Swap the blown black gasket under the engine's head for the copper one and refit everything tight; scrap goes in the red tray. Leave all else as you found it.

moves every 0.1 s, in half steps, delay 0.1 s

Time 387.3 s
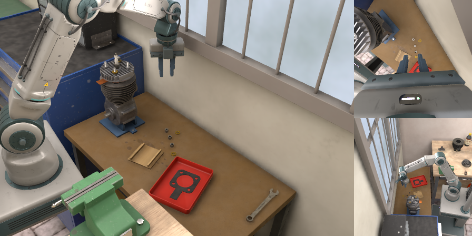C538 R492676532500600500599500517026e440583470

R500608500500466500500
R500608500501466498500
R498608499501466498500
R498608499500466500500
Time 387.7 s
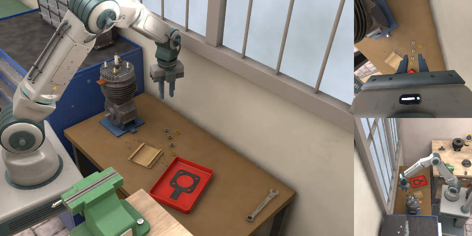C538 R493699532500600499591500540026e450591472

R500608500500466500500
R500606500502466501500
R498588499503472499500
R501568498501482498500
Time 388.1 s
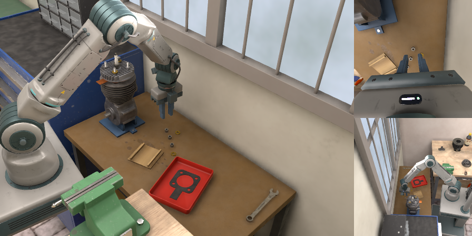C538 R492721532500600499579501562026e460601477

R500540500
R500524500500498500500
hold
R501504498
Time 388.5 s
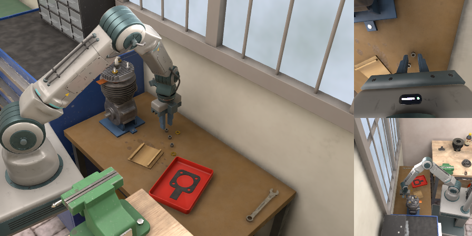C538 R492731532500600500573500568026e464607480

hold
R500502500
hold
hold
hold
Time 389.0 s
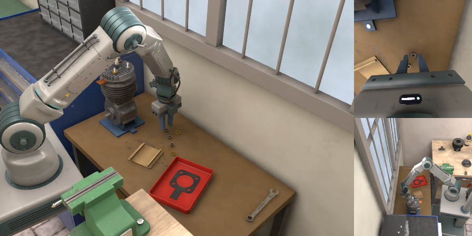C538 R492732531500600500573500568026e464607480

hold
R502510501500502500500
R502520501500506500500
R502526501
R500524500
R501516498
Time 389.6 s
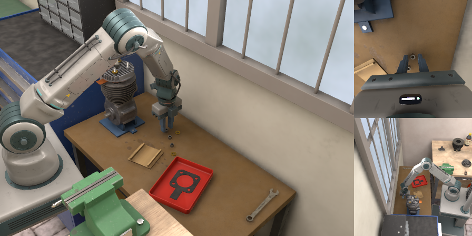C538 R493735532500600500575500566026e465609482

R500506500
hold
R500498500500500500474
R500500500
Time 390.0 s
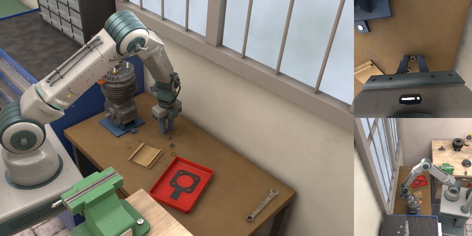C538 R493737532500600500575500566026e466610482

hold
hold
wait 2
R500484500
R500464500500498500500
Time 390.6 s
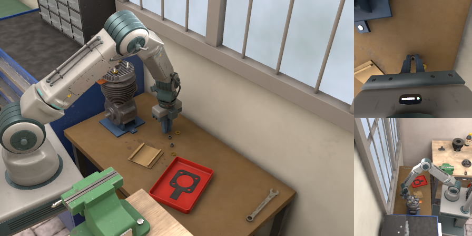C538 R493737532500600500575500566012e466610482

R500436500500488500500
R499414497500480500500
R500396500500472500500
R500390500500470500500
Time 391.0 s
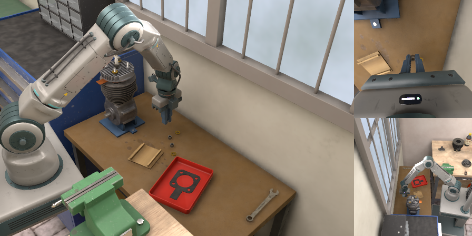C538 R493723532500600500569500573012e463604478

R500388500500470500500
R500388500500470500500
R500388500500470500500
R500388500500470500500
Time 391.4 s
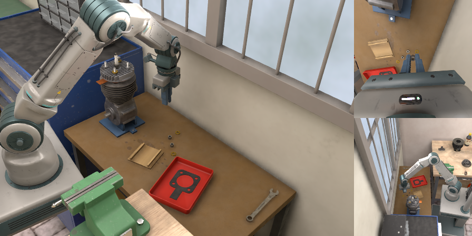C538 R493700532500600500551500586012e455594469

R500388500499470502500
R500388500499470502500
R499390502500468500500
R500388500500468500500
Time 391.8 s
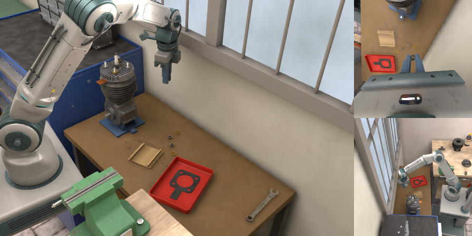C538 R493679532500600500534500594012e449587463

R496388500500468500500
R487394501500468500500
R455418504500466500500
R423444504500466500500
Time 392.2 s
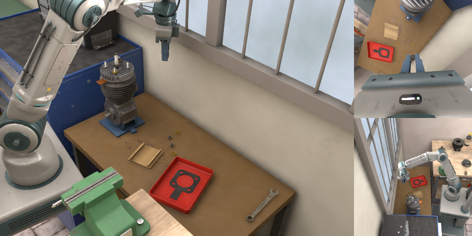C538 R491654532500600500509500600012e442582460

R399474506500466500500
R392492507500468500500
R388502506499470502500e438474489
R388504508499470502500
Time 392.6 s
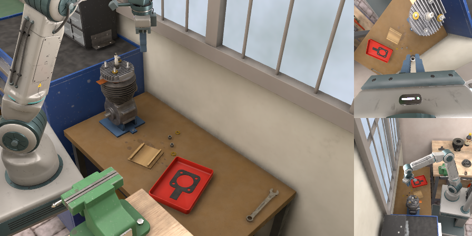C538 R470649533501600500486500599012e429576458

R393514505499468502500
R405530506500466500500
R437558503500468500500
R467576502500472500500
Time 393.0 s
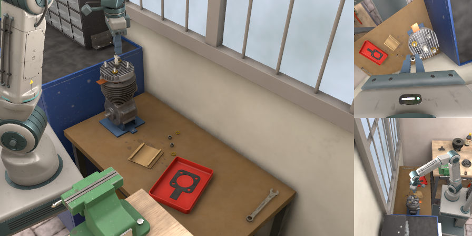C538 R450654535501600500463501593012e417572457

R489566500501480503500
R498542499502488501500
R500520500
R502510501
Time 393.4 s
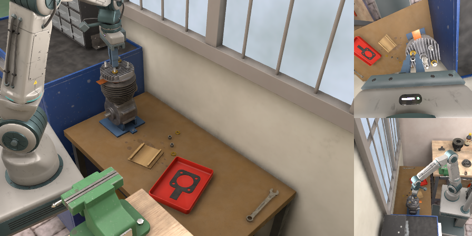C538 R447665535500600500452500588012e421573458

hold
hold
hold
hold
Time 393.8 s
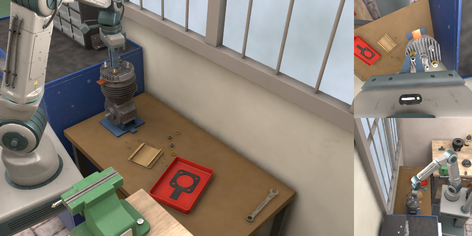C538 R447666535500600500452500588012e422573458

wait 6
R500502500
R500506500
R500508500
R500510500
R500510500
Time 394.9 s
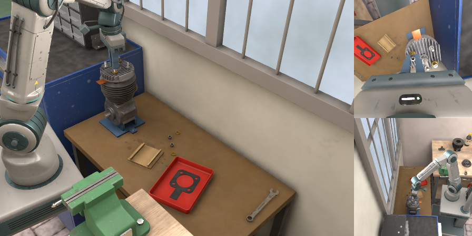C538 R447667535500600500452500588012e422573458

R500512500
R500512500
R500512500
R500508500
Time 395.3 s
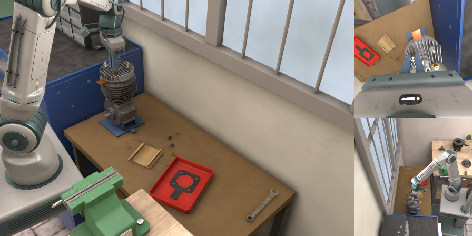C538 R447670535500600500452500588012e424574458

R500500500
hold
hold
hold
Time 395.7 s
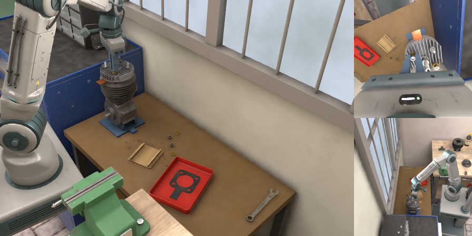C538 R447670535500600500452500588012e424574458

hold
hold
R500500500499544502500
R500502500499588502500
R500502500500610500500
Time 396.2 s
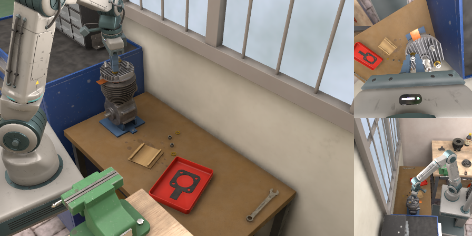C538 R447670535500600500461500592012e423574459

R500502500499610502500
R500502500499610502500
R500500500497610501500
R500500500497612501500
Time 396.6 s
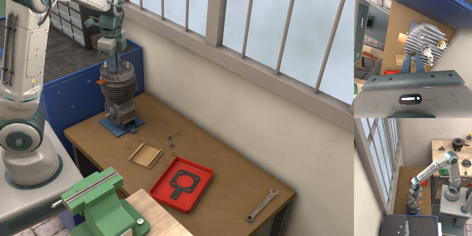C538 R447670535500600500536500593012e418573461

R500500500499612502500
R500500500500612500500
R500500500497610501500
R500500500499610502500
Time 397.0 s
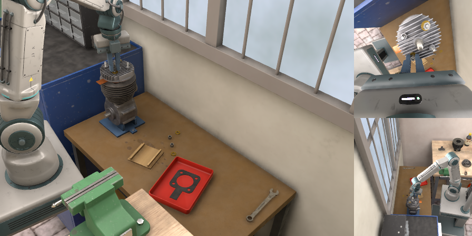C538 R447670535500600500595500531012e415572462

R500500500499612502500
R500500500499612502500
R500500500499612502500
R500500500499610502500
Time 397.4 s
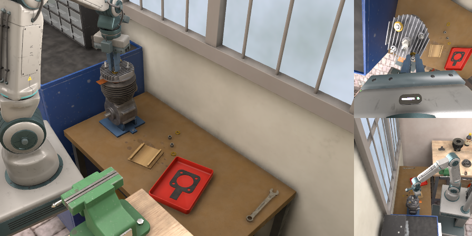C538 R447670535500600500589500455012e413572463

R500500500499610502500
R500500500499612502500
R500500500499612502500
R500500500499612502500
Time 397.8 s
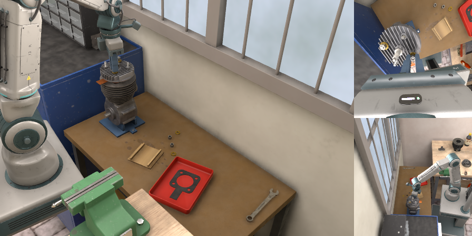C538 R447670535501600500531500405012e412572464

R500500500499612502500
R500500500499612502500
R500500500499610502500
R502500501499610502500
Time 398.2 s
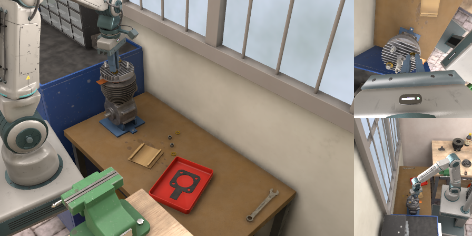C538 R447670535501600500455500411012e411572465

R502500501499612502500
R502500501499612502500
R502500501499604502510
R500500500499568502500
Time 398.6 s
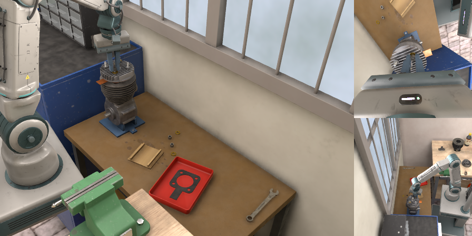C538 R447670535500600500405500468012e410572466

R500500500
R500500500500504500500
R500500500500492500500
R500500500500456500500
